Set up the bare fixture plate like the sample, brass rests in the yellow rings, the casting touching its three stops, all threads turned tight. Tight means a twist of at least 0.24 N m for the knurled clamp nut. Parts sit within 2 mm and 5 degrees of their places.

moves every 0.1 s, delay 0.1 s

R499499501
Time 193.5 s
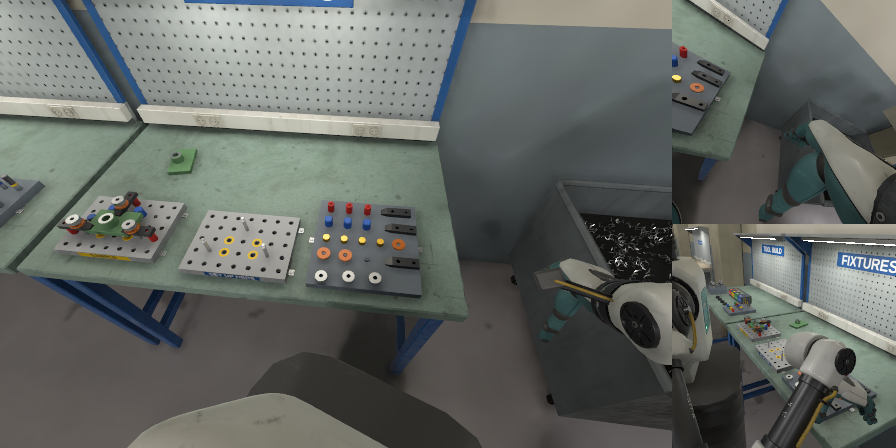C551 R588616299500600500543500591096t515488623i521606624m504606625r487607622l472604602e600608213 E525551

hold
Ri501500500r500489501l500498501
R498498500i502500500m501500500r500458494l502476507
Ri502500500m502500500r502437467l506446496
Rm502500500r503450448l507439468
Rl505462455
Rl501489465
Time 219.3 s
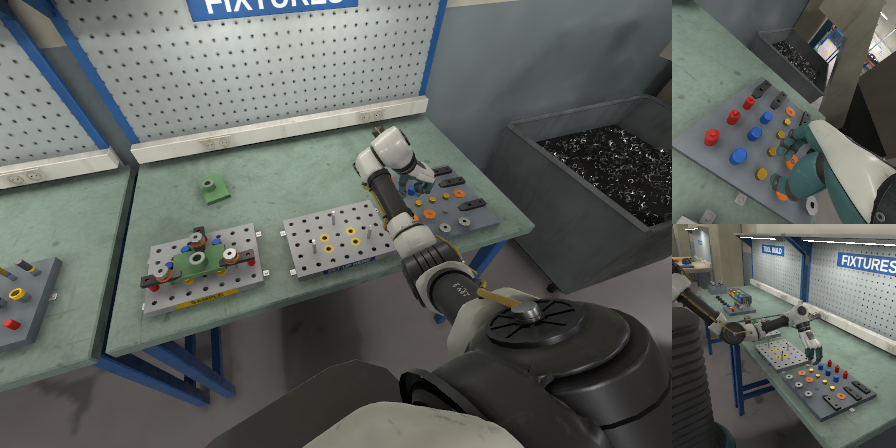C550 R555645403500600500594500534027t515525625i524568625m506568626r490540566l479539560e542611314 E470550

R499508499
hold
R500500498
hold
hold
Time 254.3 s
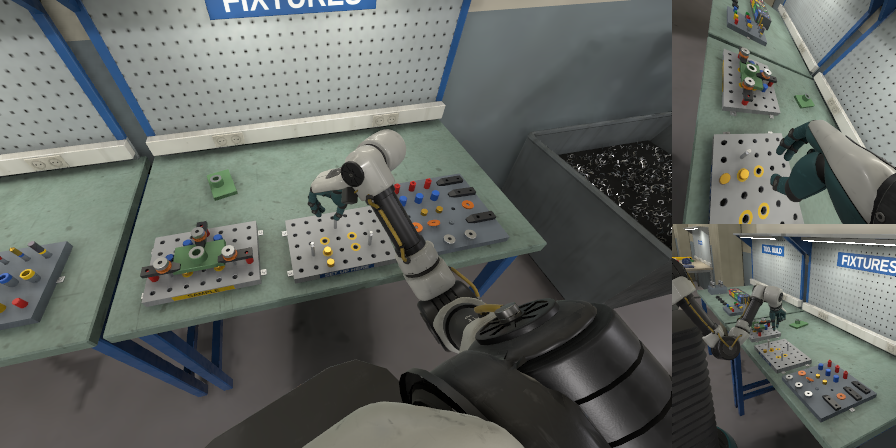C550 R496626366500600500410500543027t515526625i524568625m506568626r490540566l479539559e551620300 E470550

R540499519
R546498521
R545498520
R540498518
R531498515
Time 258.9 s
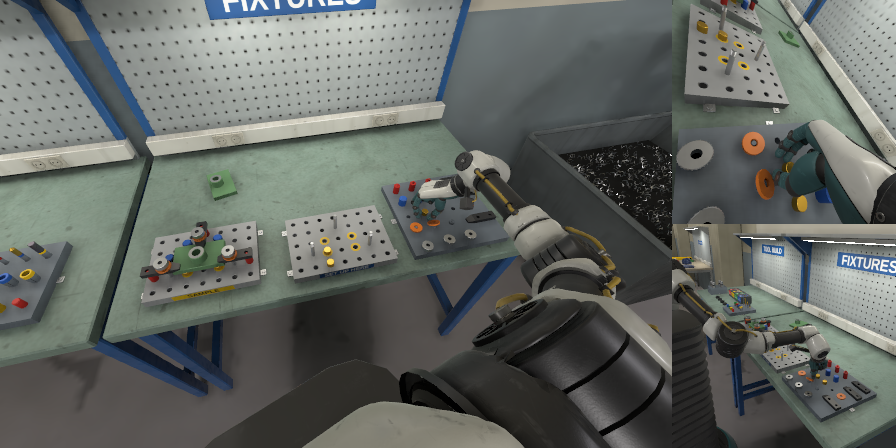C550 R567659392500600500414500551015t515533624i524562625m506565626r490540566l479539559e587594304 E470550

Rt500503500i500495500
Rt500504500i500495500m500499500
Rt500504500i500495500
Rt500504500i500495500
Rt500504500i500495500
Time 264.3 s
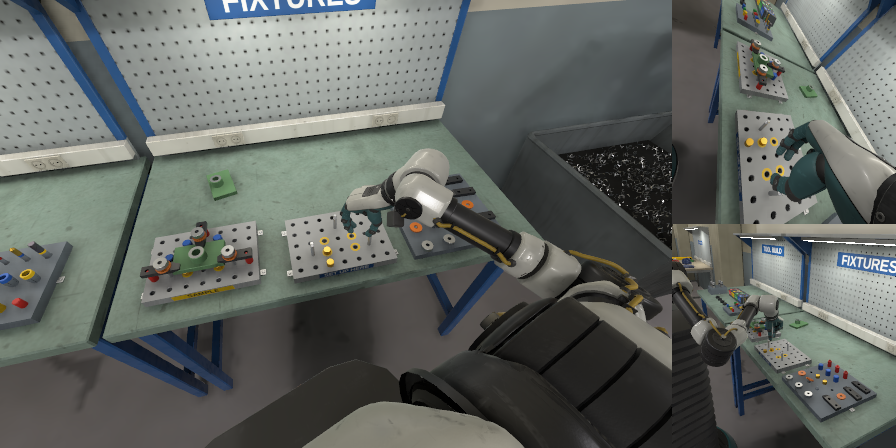C550 R513630357500600500410500543027t515526624i523568625m506567625r490540566l479539560e593597294 E470550

R470490513
R468493514
R467496514
R472498512
R479498509
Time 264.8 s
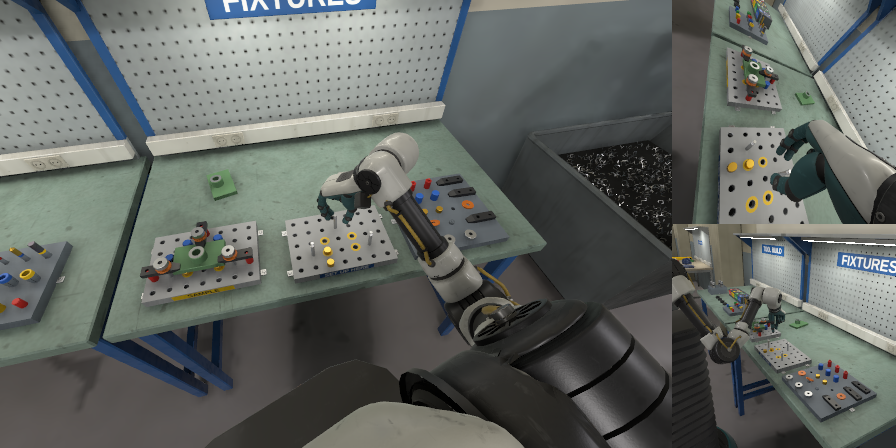C550 R499626364500600500410500543027t515526624i523568625m506567625r490540566l479539560e561618298 E470550

R489498504
R496498501
R500499499
hold
hold
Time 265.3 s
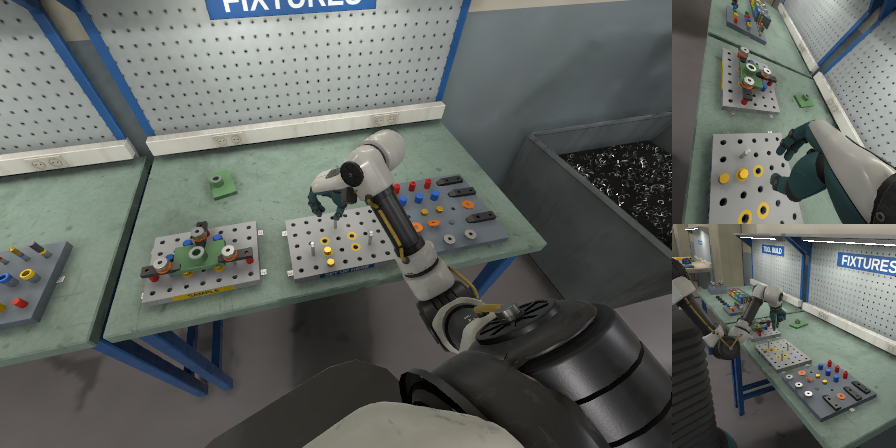C550 R495626366500600500410500543027t515526624i523568625m506567625r490540566l479539560e550621300 E470550

hold
hold
R499498498
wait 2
R507499502
R516499507
R530499514
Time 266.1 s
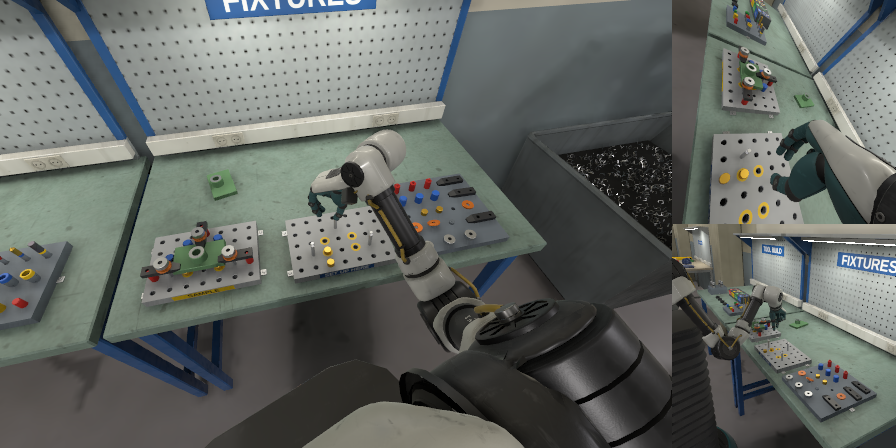C550 R496626366500600500410500543027t515526624i523568625m506567625r490540566l479539560e551620300 E470550

R540499519
R546498521
R546498521
R539497518
R532498515
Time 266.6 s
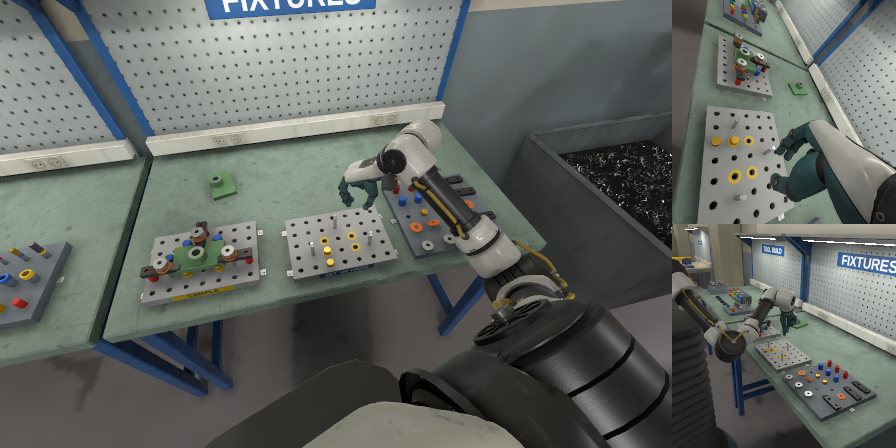C550 R516626375500600500410500543027t515526624i523568625m506568625r490540566l479539560e578604303 E470550

R522498510
R514498506
R506499503
R502499501
hold
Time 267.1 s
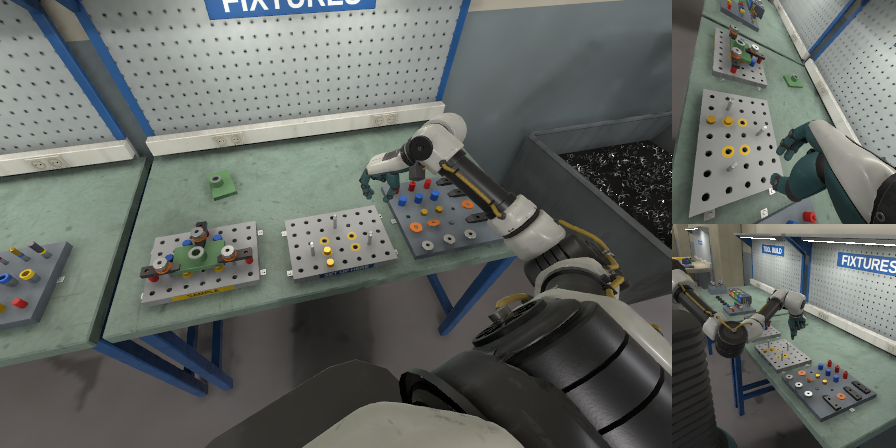C550 R527626381500600500410500543027t515526624i523568625m506567625r490540566l479539560e588594304 E470550

hold
hold
R508501501
R518503504500501500500
R533506509500503500500
R544509512500504500500
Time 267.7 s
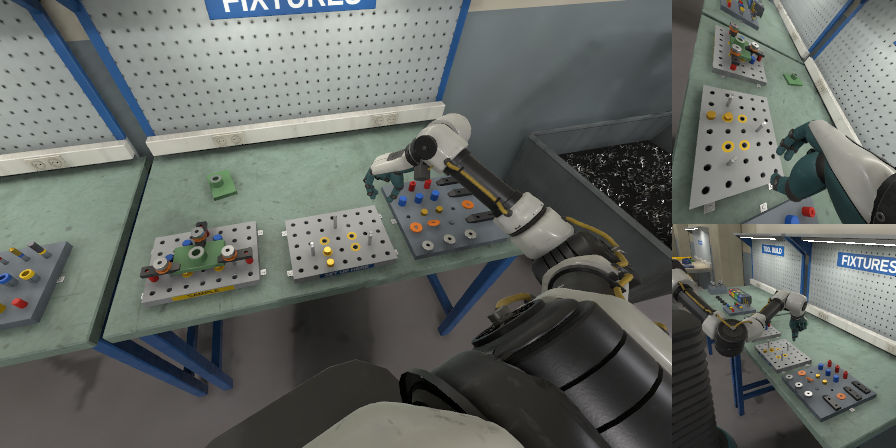C550 R531627382500600500410500544027t515526624i523568625m506568625r490540566l479539560e591590304 E470550

R552511514500505500500
R553511514500505500500
R553511514500505500500
R551512514500505500500
R551515514500505500500
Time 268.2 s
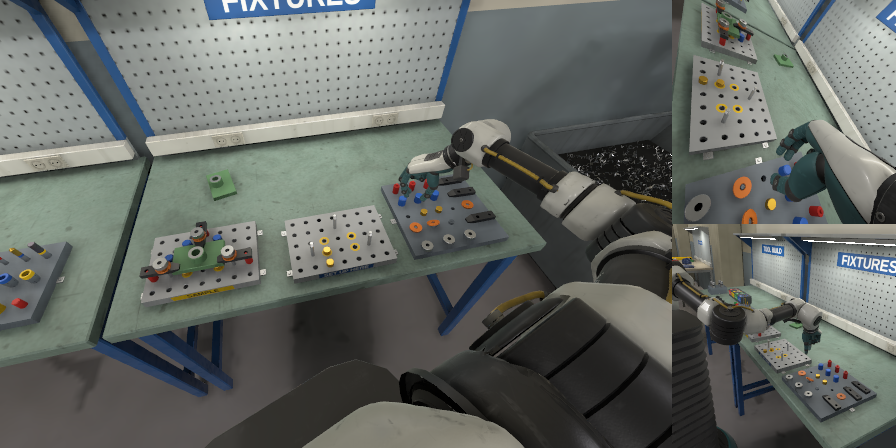C550 R556633389500600500414500551027t515526624i523568625m506568625r490540566l479539560e600574302 E470550

R546517513500504500500
R537519509500504499500
R525520506500503499500
R513518502
R504514500501501499500
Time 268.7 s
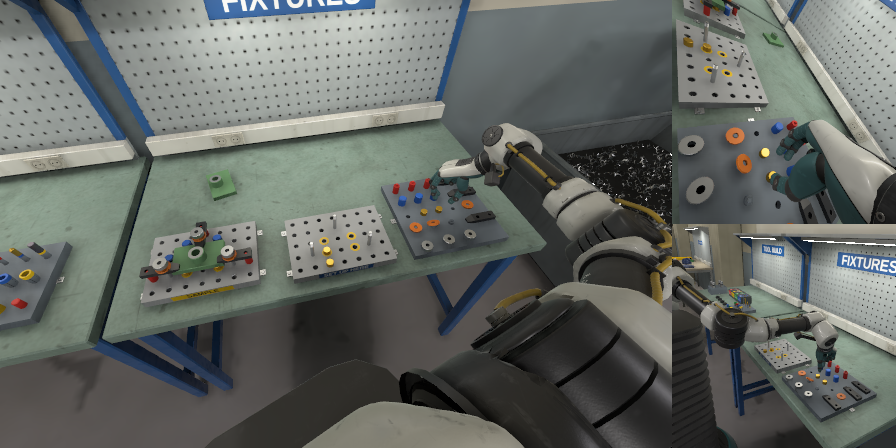C550 R578643395500600500418500557027t515526624i523568625m506568625r490540566l479539560e595581304 E470550

R500510499
R499508498
R499504498500500500500
hold
hold
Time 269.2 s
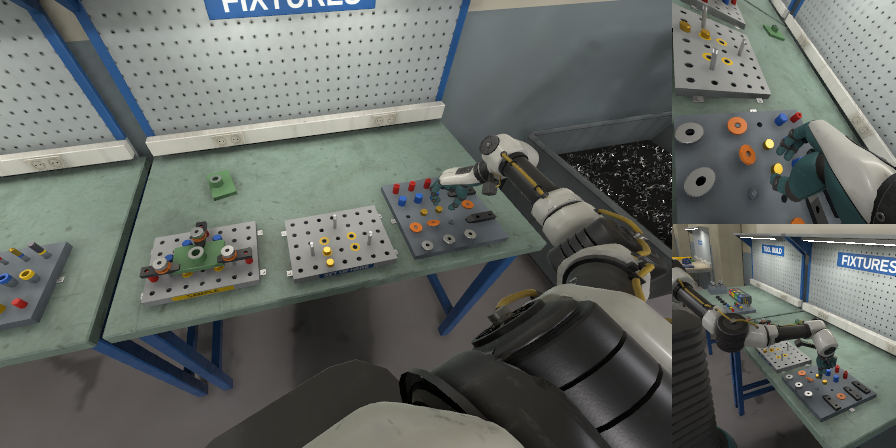C550 R579649395500600500418500558027t515526624i523568625m506568625r490540566l479539560e593585305 E470550

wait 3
R499497499
hold
hold
R499497498
hold
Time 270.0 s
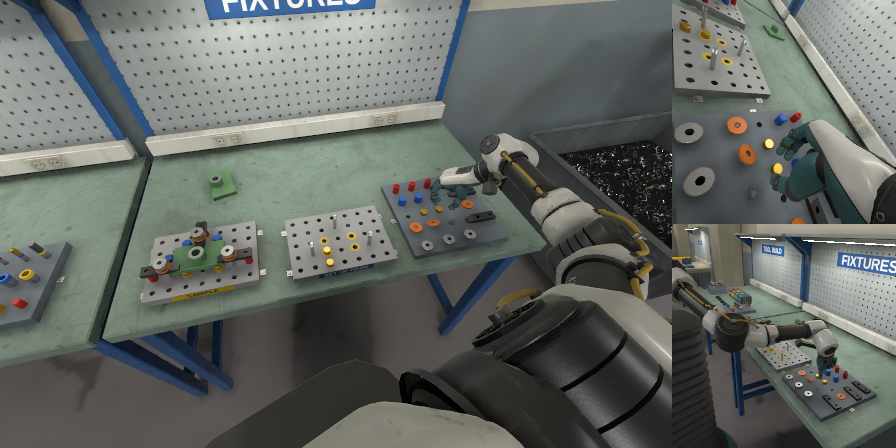C550 R579649395500600500418500558027t515526624i523568625m506568625r490540566l479539560e593585305 E470550

hold
R500505499
R500513499
R499518499
R499519498t500505500i500495500m500496500
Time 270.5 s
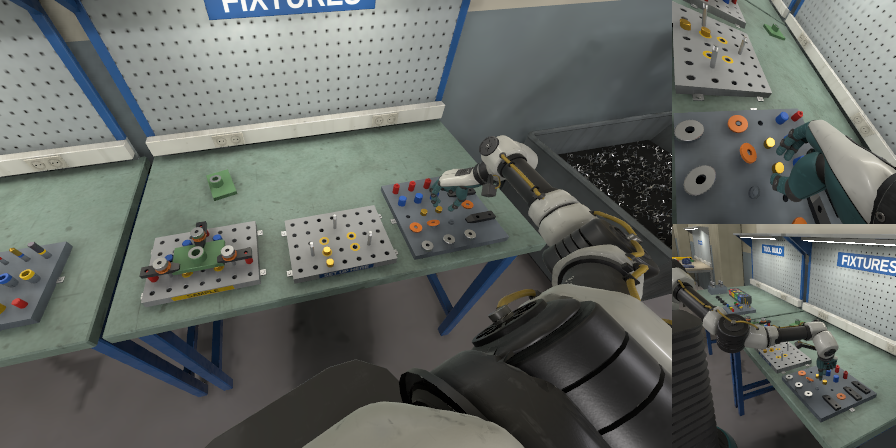C550 R579651395500600500418500558027t515526624i523568625m506568625r490540566l479539560e591587305 E470550

R499515498
R499510498t500505500i500495500m500496500
R500508497t500504500i500495500m500498502
Rt500504500i500495500
Rt500505500i500494500m500501504
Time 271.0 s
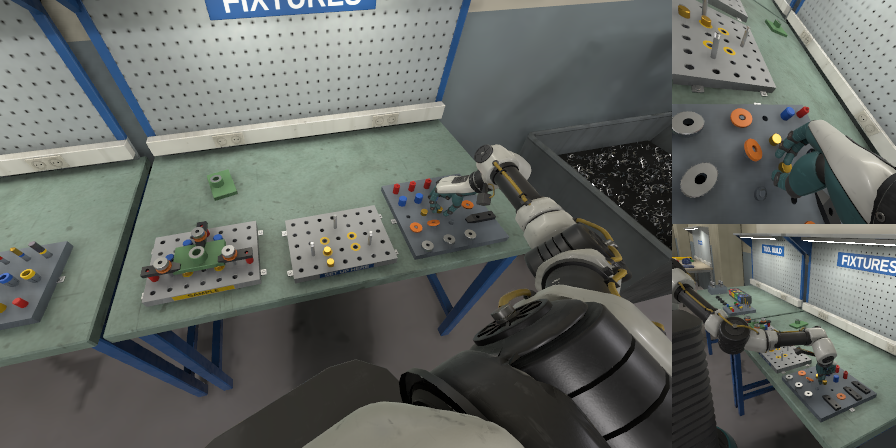C550 R579657396500600501418499558013t515532624i524562626m506558622r490540566l479539560e588591307 E470550

Rt500505500i500494500
Rt500505500i500494500m500501503
R502506497t500505500i500494500m500501503
Rt500505500
Rt500504500m501501504
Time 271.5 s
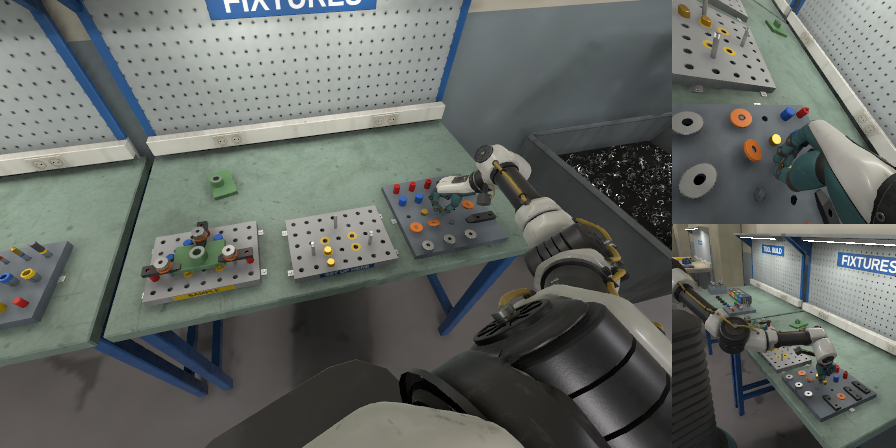C550 R580657396500600502418499558000t515539625i524553626m506555622r490540566l479539560e588591308 E470550

Rt500504499i499497499m501505504
Rt500508497i499495498m500503503r500501498l500500499
Rt501514495i498493497m500501502r500500497l500500497
R500504496t501509497i499495498m500503503r500500498l501500498
R501498496t501503498i499500499m500506503
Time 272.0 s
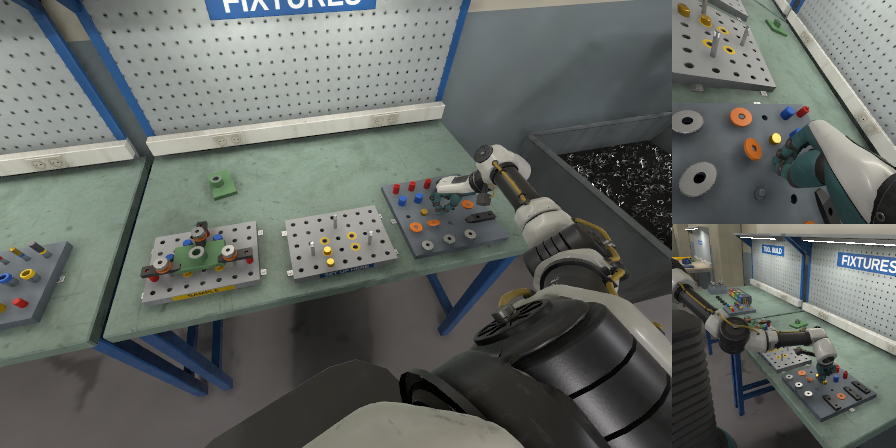C550 R580657396500600502418499558000t515544624i524550626m506552621r490540564l479539558e588591307 E470550

R501490497t501491500i500509500m501511504r500500501l500500501
R500480500t500483501i500515500m501514504r500500502l500500502
R498472504t500483501i502516501
R499477508i500509500r500500502
R498488510r500500501
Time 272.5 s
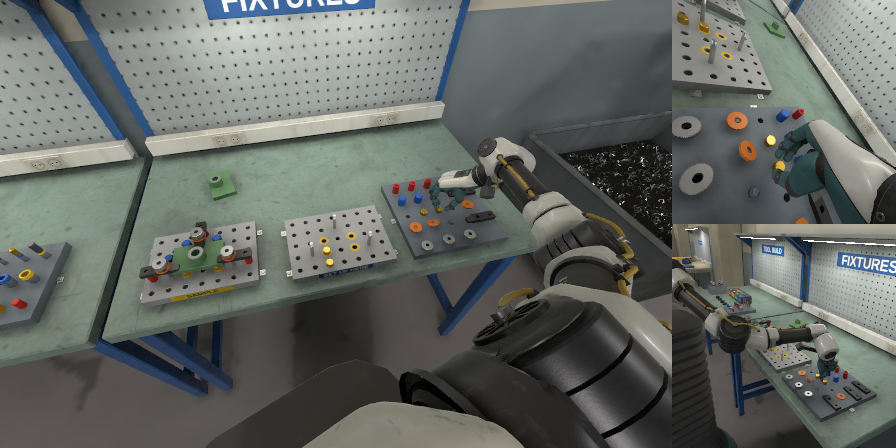C550 R579651396500600500418500558020t515530624i524564626m507566625r490540565l479539559e590588306 E470550

R498497507
R498499502
hold
hold
hold
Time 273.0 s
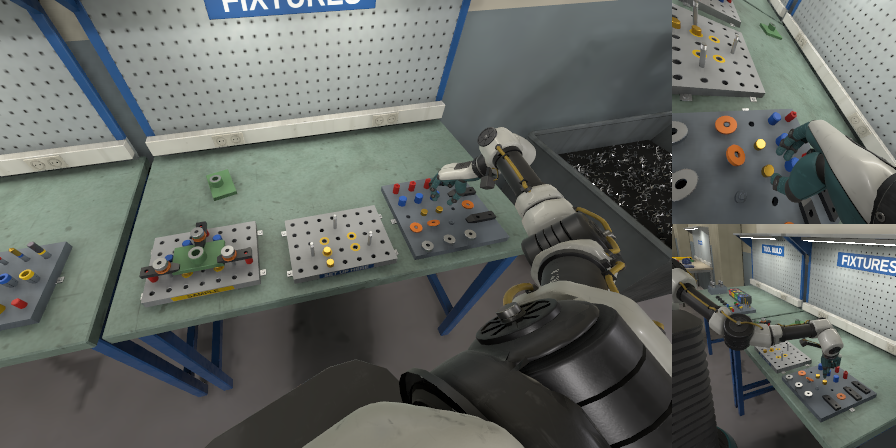C550 R579649399500600500418500558026t515526624i524567625m507567625r490540566l479539559e586588310 E470550

hold
R500505498
R500512498
R499518498
R499518499t500505500i500495500m500495500
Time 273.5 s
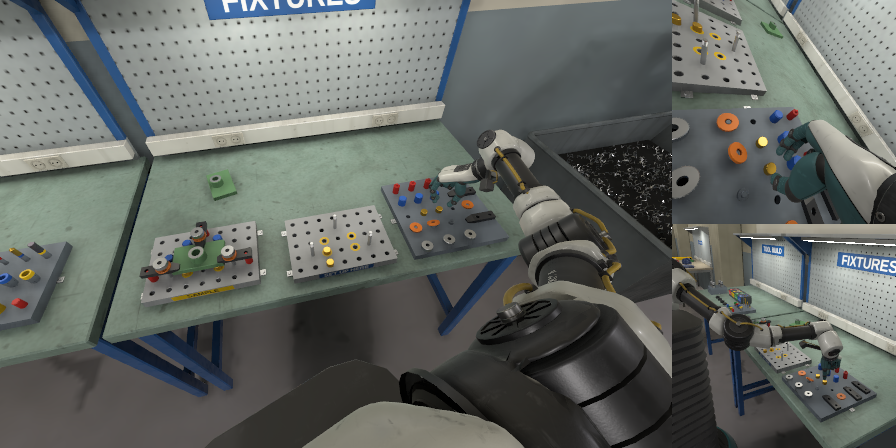C550 R580652399500600500418500558026t515526624i524567625m507567625r490540566l479539559e585589310 E470550

R499515499
R499509498t500505500i500495500m500494500
R499504497t500504500i500495500m500494500
Rt500504500i500495500m500494500
Rt500499500m500500499
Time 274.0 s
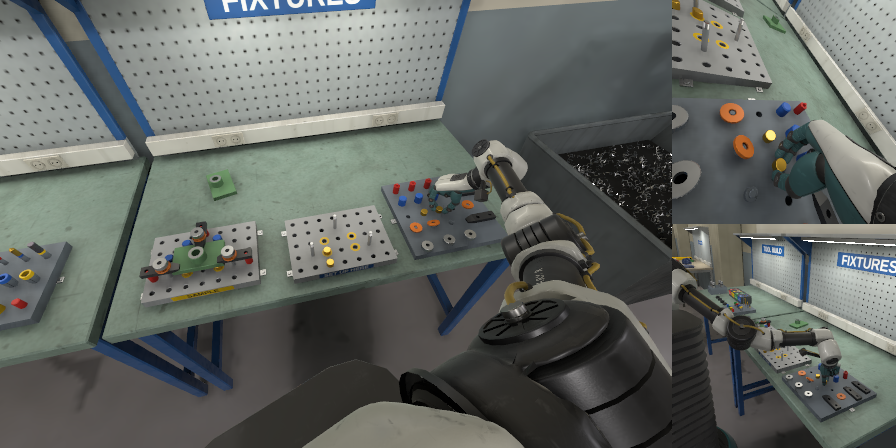C550 R580659399500600500418500558015t515531624i524561626m507561626r490540566l479539559e580592312 E470550

Rt500506498i499498499m499496498r500500499
Rt501512496i499496498m499494497r500500497l500500498
Rt501514496i499495498m499493497
Rt501510497r500500497l501500497
Rr500500497
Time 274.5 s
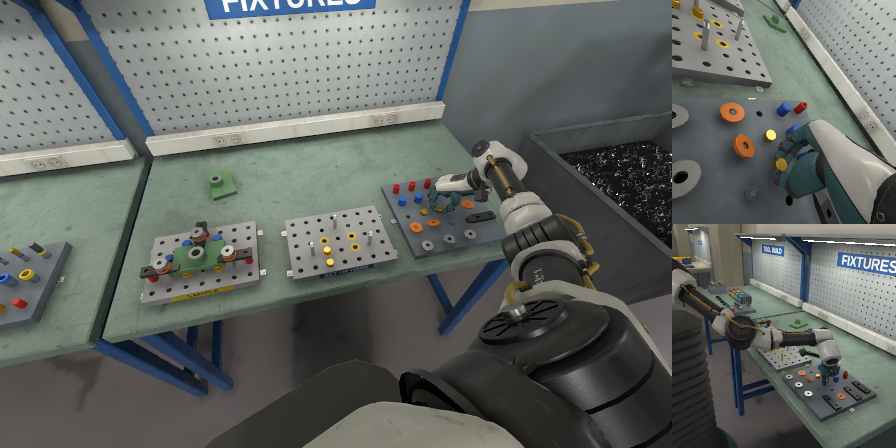C550 R580659399500600500418500558012t515533624i524560625m506560625r490540564l479539558e580592313 E470550

R499496498r500500497l501501498
R499490498r500500497l500500498
R498482498
R493473496m500494498r500501497l500500498
R484467493t500510497l500501498
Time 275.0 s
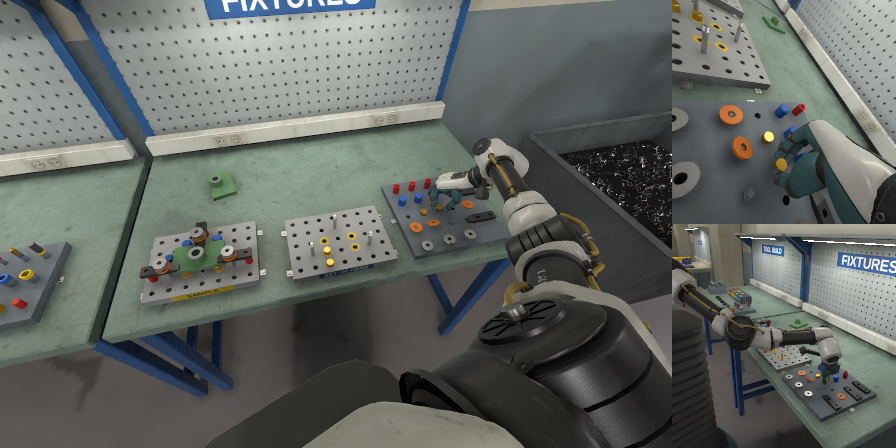C550 R580656399500600500418500558012t515532624i524560625m506560625r490540560l479539554e582591311 E470550

R469469488t500512497i499494498l500501498
R454476483t501514496m500493497r499501498
R445487480i498493497m500492496l500501499
R443493480r499501499l500501499
R442497481r500502499
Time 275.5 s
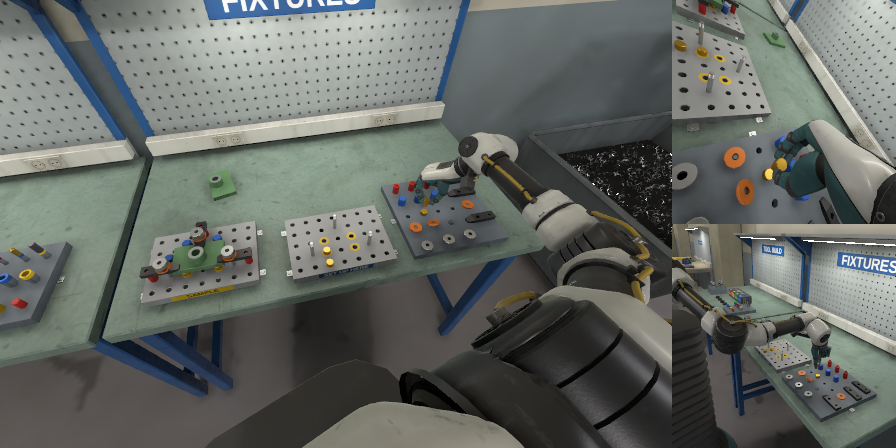C550 R563644394501600500418500558012t515533624i524559625m506560625r490541557l478541552e593587303 E470550

R442498481
R444499481t500509497i499496499m500495498l500501499
R444499481
R443498481
R443498481
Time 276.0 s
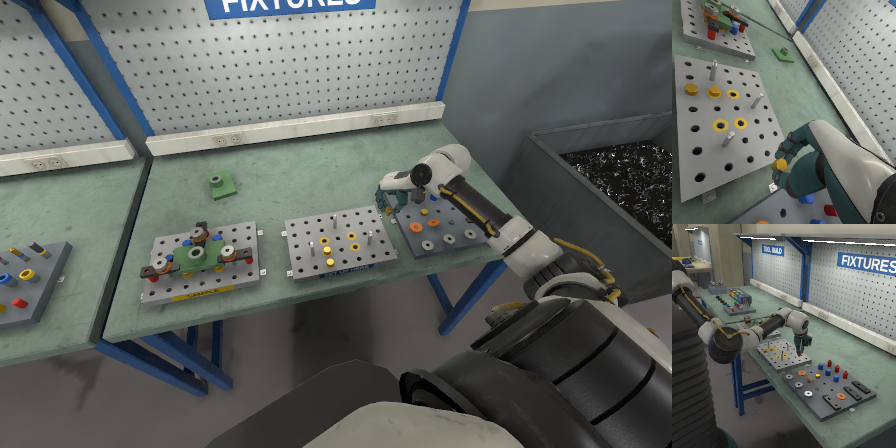C550 R534644385500600500419500558013t515532624i523560625m506560625r490543556l478542551e586601299 E470550

R443498481
R444499481
R445501481
R448503482
R457506485
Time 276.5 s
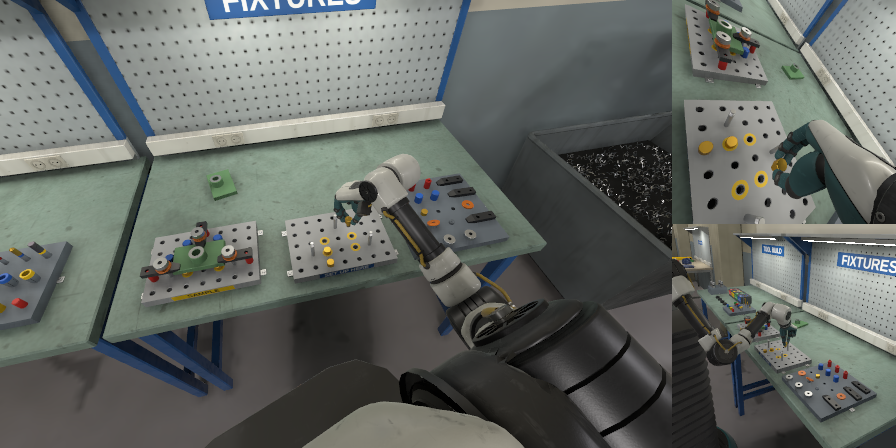C550 R506644376500600500419500558013t515532624i523560625m506560625r490543556l478542551e558621295 E470550

R468509489
R482512493
R492512496
R499510498
R500508499
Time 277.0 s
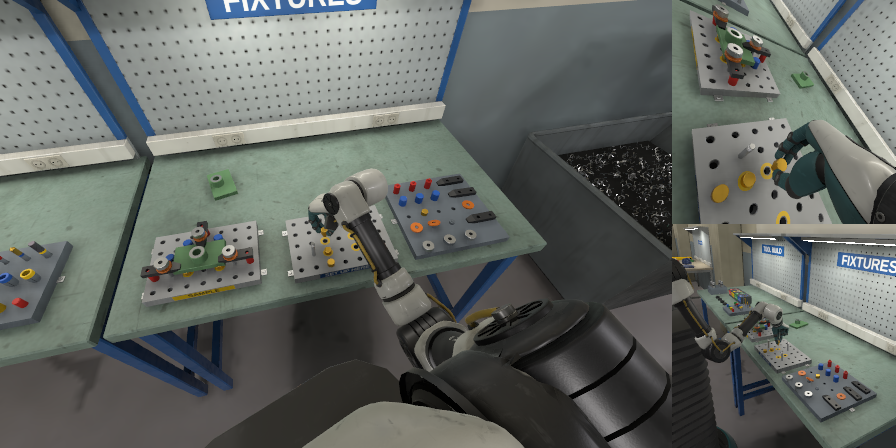C550 R492650371500600500418500558013t515532624i523560625m506560625r490543556l478542551e540627290 E470550

hold
R499501499
hold
hold
hold
hold
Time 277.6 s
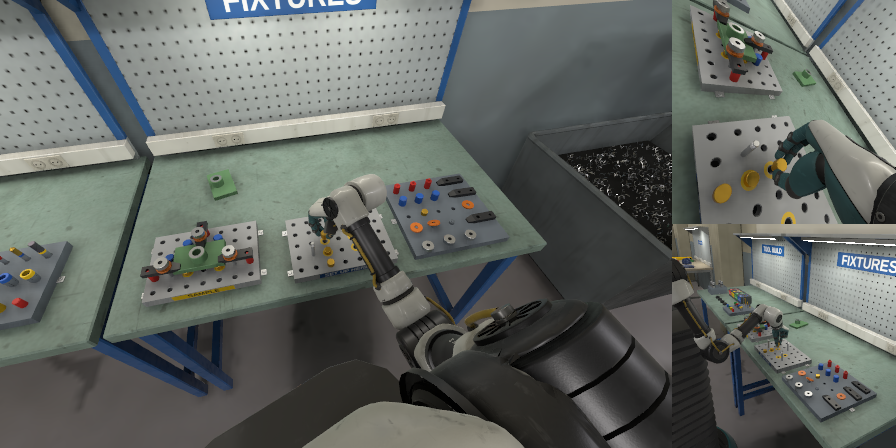C550 R492652371500600500418500558013t515532624i523560625m506560625r490543556l478542551e540628289 E470550

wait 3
R500502500
R500506500
R500508500
R499508499
R499508499
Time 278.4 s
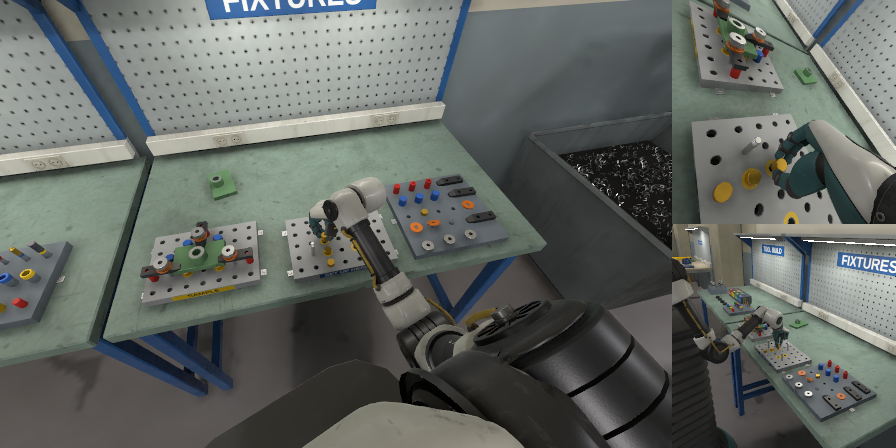C550 R492655372500600500418500558013t515532624i523560625m506560625r490543556l478542551e540628288 E470550

R499508499
R499505499
hold
Rt499511497
Rt499510497i500496499
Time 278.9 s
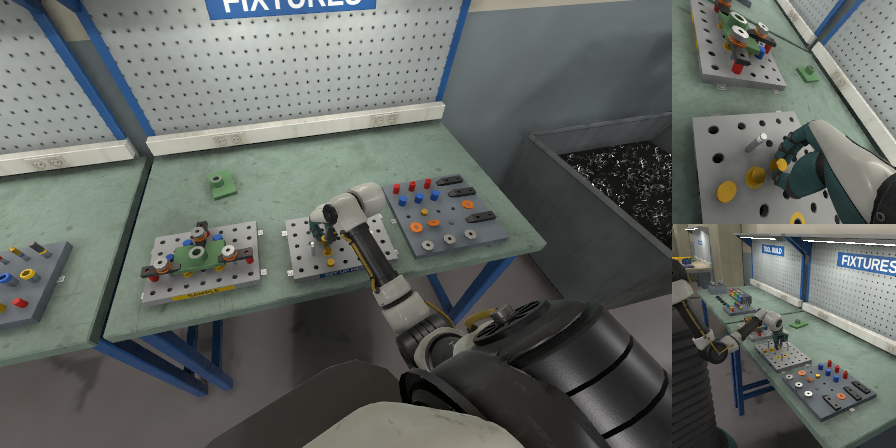C550 R492658372500600500418500558013t515532624i523559625m506560625r490543556l478542551e540628287 E470550

hold
R499499500500501500500t500505499i500498499m500497499
R499499500500504500500t501500500i499500500m500499500
R499498500500505500500t500498500i499503500m500502500
Rt500496500i500505500m500505500
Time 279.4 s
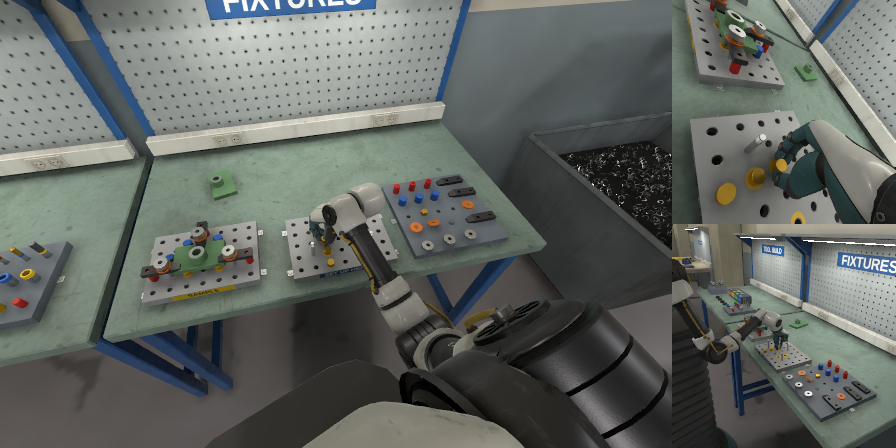C550 R492658372500600500421500561014t515530624i523560625m506560625r490543556l478542551e539628287 E470550

R500493499t500495500i500507500m500508500r500499502l500499501
R500486499500499500500t500495500i500506500m500506500r500497504l501497503
R500474496500493500500t500498500r500499505l501497504
R501462491500483500500r500499503l501499506
R504461480500475500500t501501500r500501504l500500505
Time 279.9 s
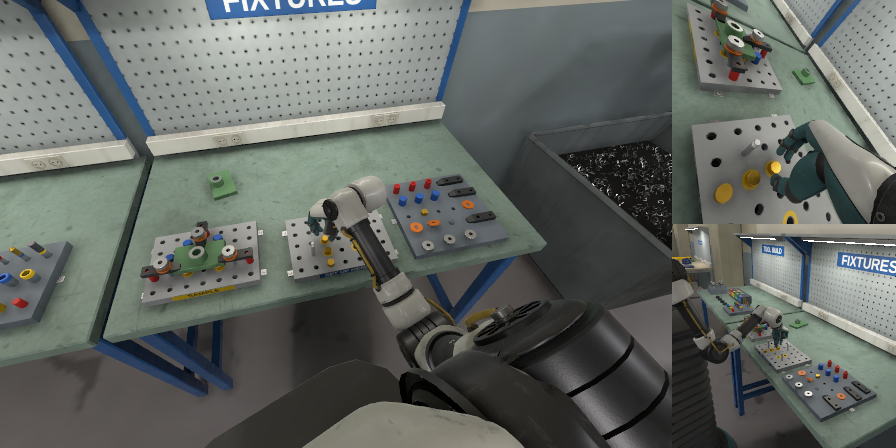C550 R492651371500600500418500557028t514525624i523568625m506568625r490541560l478539554e540628288 E470550

R507473465500472500500r500500504
R509489457500473500500
R508499460499477500500r500500502l501500501
R506505471499483500500r500499501l501500501
R503509484499489500500r500499501
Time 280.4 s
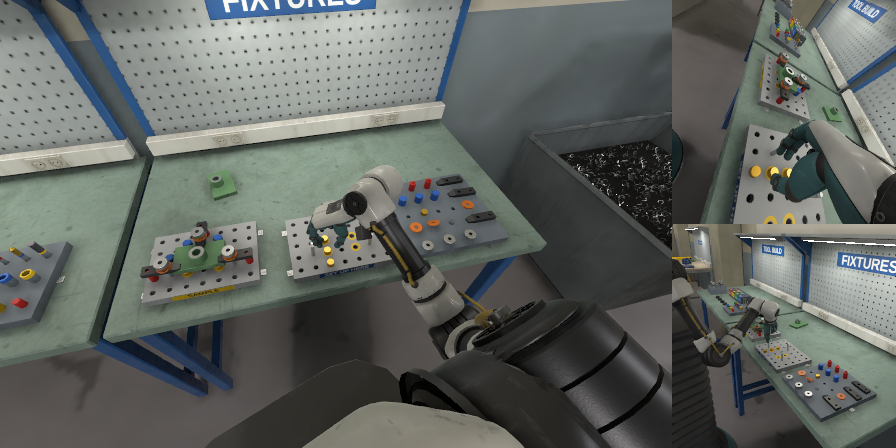C550 R495643354500600501401500516027t515526624i523568625m506568625r490541565l479539559e554625290 E470550

R500511494r500499501
R499510499
R499507500
hold
hold
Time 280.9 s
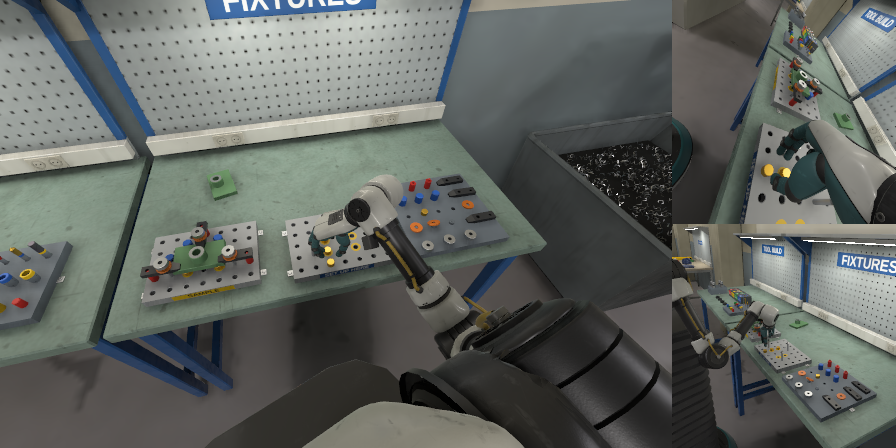C550 R496648352500600500400500510027t515526624i523568625m506568625r490540566l479539559e556625287 E470550

hold
R500506499
R500513499
R500519498
R500519499t500504500i501496500m500495500
R500516499
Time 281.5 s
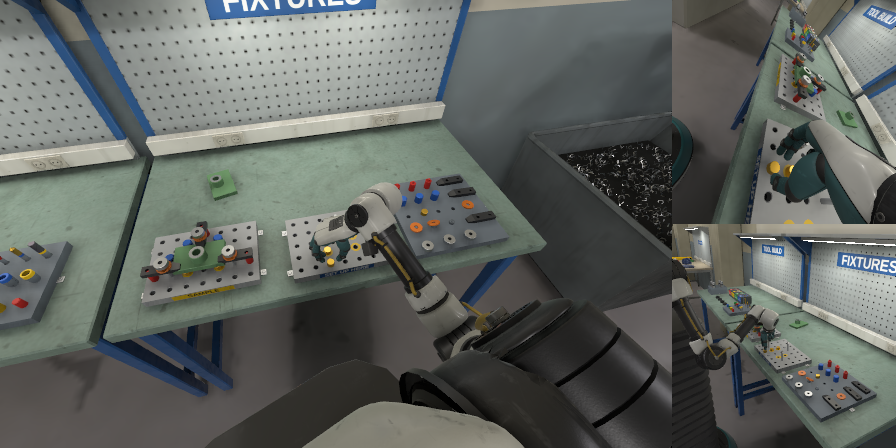C550 R496654352500600500400500510027t515526624i523568625m506568625r490540566l479539559e556626285 E470550

R499511499t500504500i500496500m500495500
R499505499t500504500i500496500m500495500
Ri500496500m500495500
Rt500503500i500496500m500499500
Rt500499500i500496500
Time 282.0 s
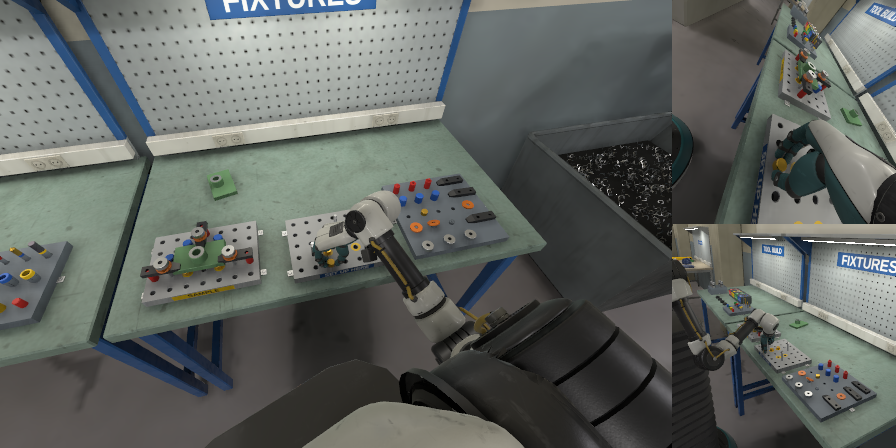C550 R496658352500600500400500510015t515531624i524561625m506561626r490540566l479539559e555627283 E470550

Rt499500500i500499500m500498499
Rt500507498i499498499m500495498
Rt501512496i499496498m500493497r500500497l500500497
R499495499t501512497
R499488499r500500497
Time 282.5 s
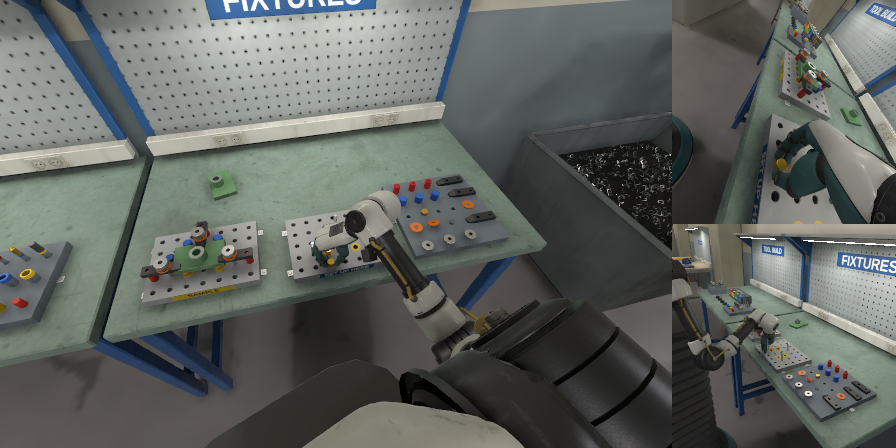C550 R496658352500600500400500510013t515532624i524560625m507561625r490540564l479539558e555627283 E470550

R502478502500503500500m499493497r500500497l501501498
R508470507500510500500t501511497i499495499l501501498
R518471515500518500500r500500497l501501498
R530481524500522500500t501512496i499495498m500492497r500500497l500500498
R534493528500522500500t501514496i499494498l500500498
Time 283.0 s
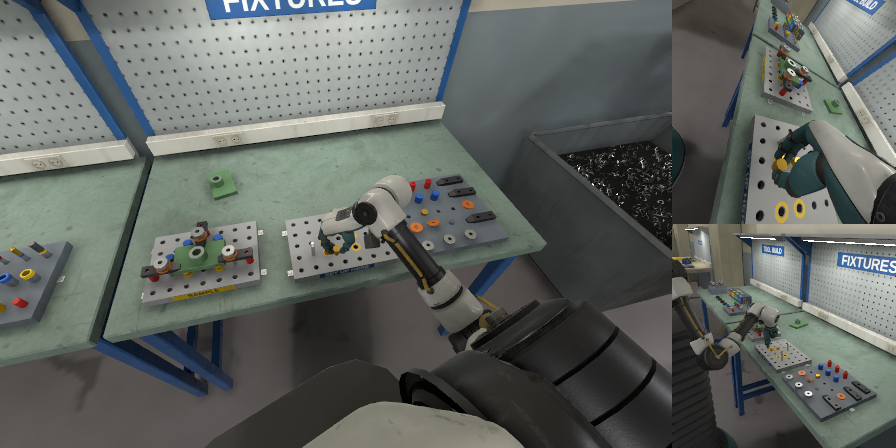C550 R502647356500600500404500527012t516533624i524559625m506560625r490540560l479541554e562624287 E470550

R530502526500518500500t501515495r500501498l500500498
R520507517500513500500l500501498
R510510508501508499500m500491496r499501499
R502510502501504499500
R499510499r500501499
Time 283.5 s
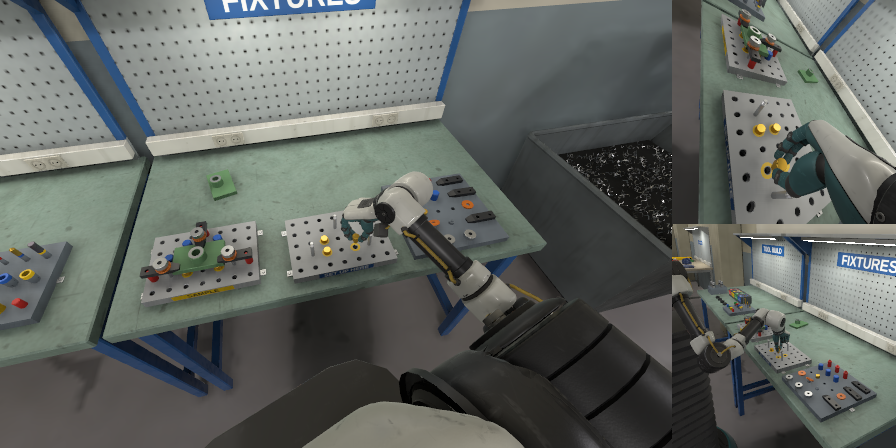C550 R513650366500600500413500550012t516533624i524559625m507561626r490541557l479541551e575616288 E470550

R499506500
hold
R499499500r499501499
hold
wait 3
R498499499
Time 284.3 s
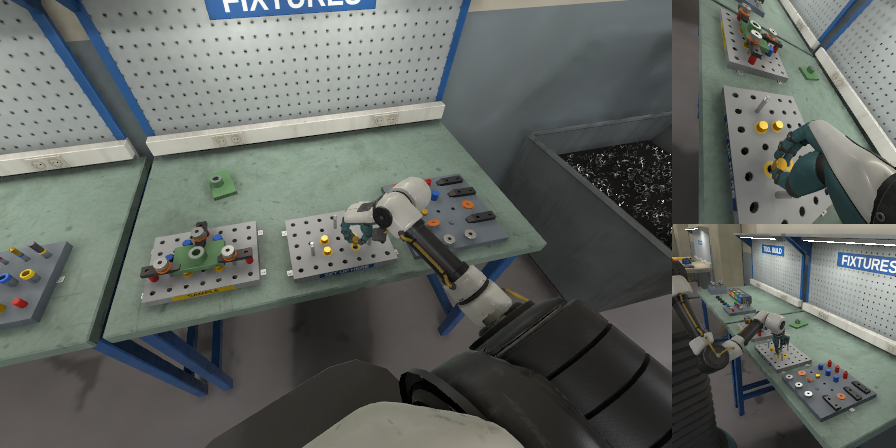C550 R513652366500600500414500551012t516533624i524559625m507561626r490542556l478541551e573618287 E470550

hold
hold
hold
R500502501
R500506501
R500508500
